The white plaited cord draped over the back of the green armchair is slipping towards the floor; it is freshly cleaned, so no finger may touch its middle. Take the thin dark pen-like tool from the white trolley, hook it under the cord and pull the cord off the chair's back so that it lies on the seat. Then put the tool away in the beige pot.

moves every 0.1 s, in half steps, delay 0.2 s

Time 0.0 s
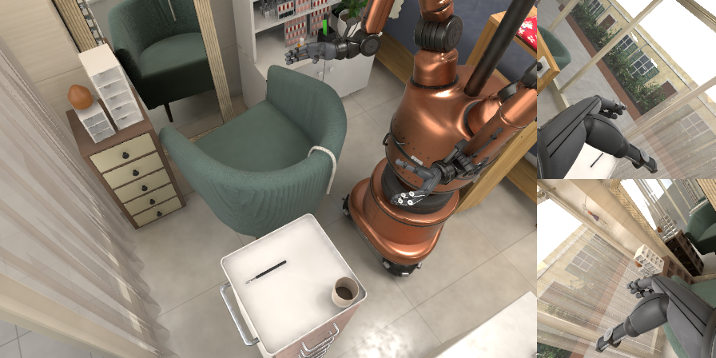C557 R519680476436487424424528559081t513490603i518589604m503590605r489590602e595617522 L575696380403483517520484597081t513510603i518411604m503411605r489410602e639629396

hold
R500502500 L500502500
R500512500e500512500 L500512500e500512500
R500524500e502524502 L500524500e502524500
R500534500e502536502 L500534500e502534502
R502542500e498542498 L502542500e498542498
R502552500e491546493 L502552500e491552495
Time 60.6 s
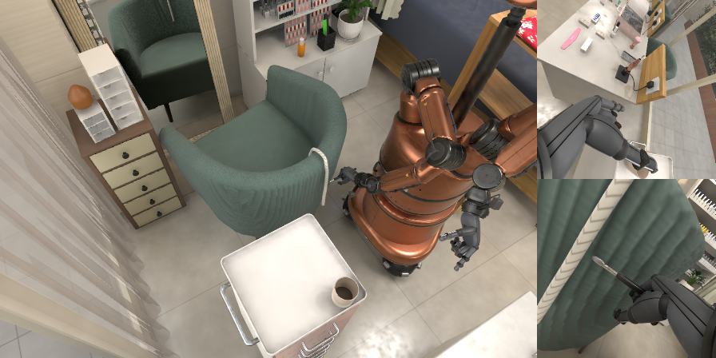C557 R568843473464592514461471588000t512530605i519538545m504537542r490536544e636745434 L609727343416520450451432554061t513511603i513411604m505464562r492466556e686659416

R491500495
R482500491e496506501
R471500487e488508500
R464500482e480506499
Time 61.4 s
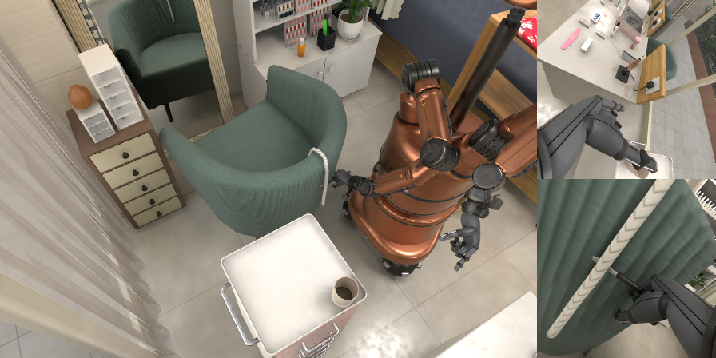C557 R560844469464592515461471588000t512530605i519538545m504537542r490536544e632747434 L609727343416520450451432554061t513511603i513411604m505464562r492466556e687659416

R487490494496500503500
R497478496494500503500
R502466498492500503500
R502460498490500504500
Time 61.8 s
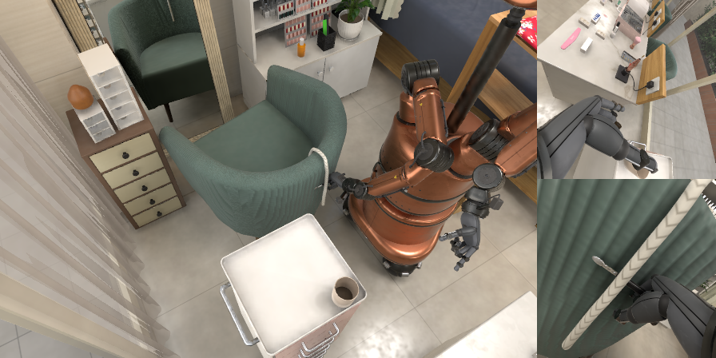C557 R555842467463592513462472588000t512530605i519538545m504537542r490536544e629745434 L609727343416520450451432554061t513511603i513411604m505464562r492466556e687659416

R502460498490500504500
R502460498490498504500
R504462497489498504500
R506466499489498504500e526476499
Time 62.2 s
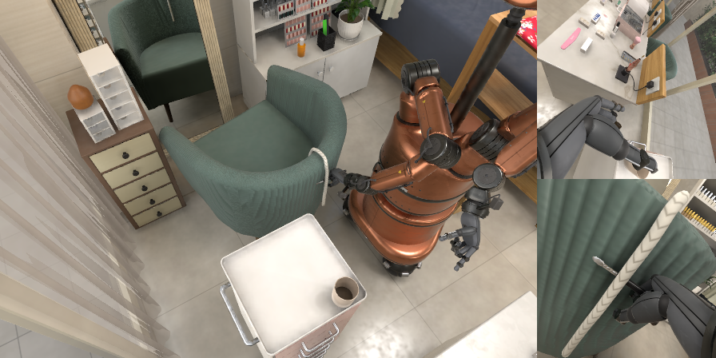C557 R555834466461592507462477590000t512530605i519538545m504537542r490536544e632738433 L609727343416520450451432554061t513511603i513411604m505464562r492466556e687659416

R506472501490498504500e525482502
R507476503492498501500e516480501
R509480505492498499500e513478502
R509480507494498499500
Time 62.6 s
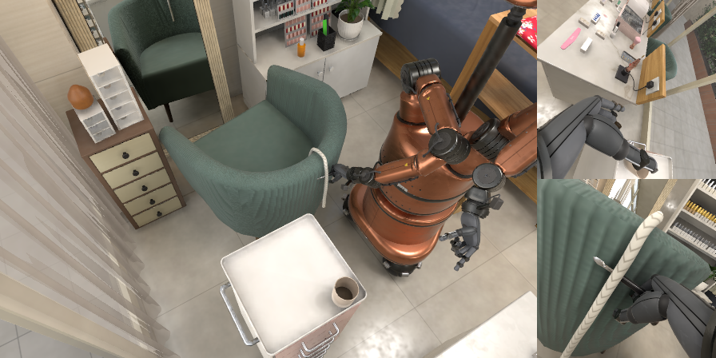C557 R556828466459591500461482590000t512530605i519538545m504537542r490536544e636734433 L609727343416520450451432554061t513511603i513411604m505464562r492466556e686659416

R509482507496498499500
R509482507496498499500
R510484508
R510484508498498500500
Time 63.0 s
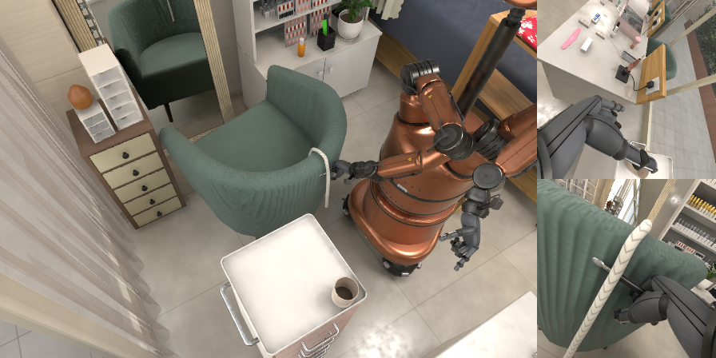C557 R558823467459591494460488591000t512530605i519538545m504537542r490536544e638728434 L609727343416520450451432554061t513511603i513411604m505464562r492466556e687659416

R507486507
R505490505
R503494504
hold
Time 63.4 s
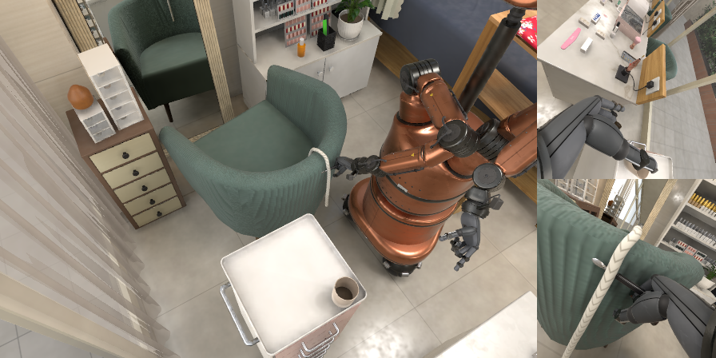C557 R560821468460591493459489590000t512530605i519538545m504537542r490536544e640726434 L609727343416520450451432554061t513511603i513411604m505464562r492466556e687659416

hold
hold
R500494500498500502500
R500488498496500503500
R498484498495500505500
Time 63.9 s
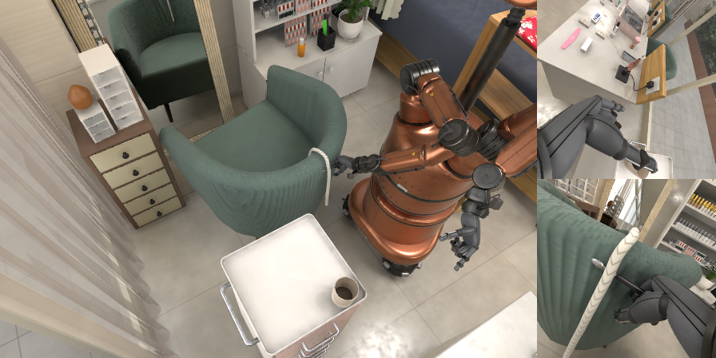C557 R560820469460591493458489590000t512530605i519538545m504537542r490536544e640725435 L609727343416520450451432554061t513511603i513411604m505464562r492466556e687659416

R498482500493502505500
R498482500493504505500
R498480500492506503500
R500478502492510499500
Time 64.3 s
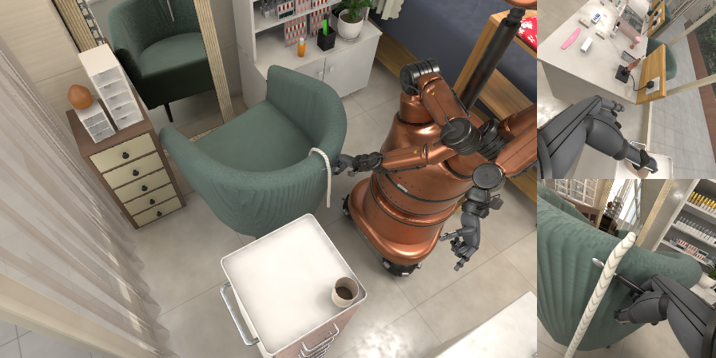C557 R559817468457590490459491591000t512530605i519538545m504537542r490536544e641724435 L609727343416520450451432554061t513511603i513411604m505464562r492466556e687659416

R500478502491512495500
R500478502489510494500
R499478504488508492500
R501476504486504492500
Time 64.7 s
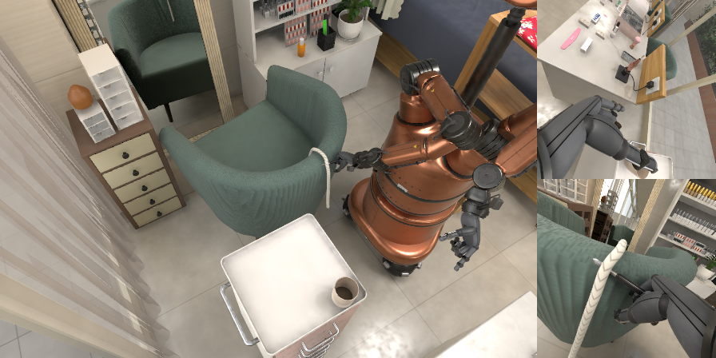C557 R559812468457589486466498594000t512530605i519538545m504537542r490536544e637714437 L609727343416520450451432554061t513511603i513411604m505464562r492466556e687659416

R499476506484500491500
R499474506482496489500
R499474508482494491500
R498476511484492493500
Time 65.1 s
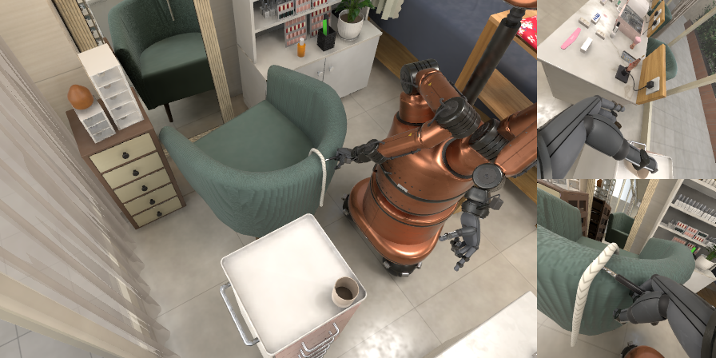C557 R559808469462590479468509594000t512530605i519538545m504537542r490536543e631705439 L609727343416520450451432554061t513511603i513411604m505464562r492466556e687659416

R496476511487490494500
R492476514489488498500
R490474514492486501500
R490476514494488503500
